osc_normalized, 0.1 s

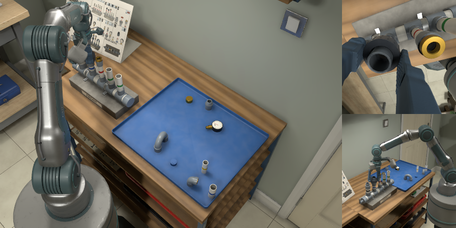R 485 383 204, 0 0 -100, -58 -82 -1, 55. Base. Camera -138 -607 1209, 48 40 -78, 65 -76 1

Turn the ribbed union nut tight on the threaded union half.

[-0.013, 0.013, 0.000, -0.001, -0.002, -0.159, -0.20, 0.000, 0.000, 0.000]
